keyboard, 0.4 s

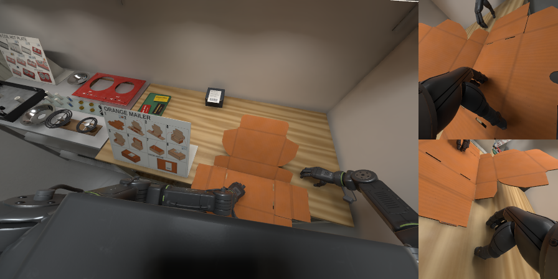R 497 695 195, -1 100 1, -77 -1 64, 53, tips 13 7 104, 17 73 106, 3 73 105, -11 73 102, -23 75 92. L 121 691 117, -4 100 -2, -79 -4 -61, 81, tips 13 11 103, 18 -90 104, 3 -92 105, -11 -90 102, -24 -88 85. Base. Head 8 58. Camera 1567, 0 85 53, 100 0 0

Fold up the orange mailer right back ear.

R> a37 f3 s3 z27 thumb -1 -21 -4 index 0 16 -2 middle 0 16 -1 ring 0 16 -1 little 0 13 -6 L> d1 x15 thumb 0 -13 1 index 0 14 1 middle -3 13 -1 ring 0 16 0 little 0 7 4
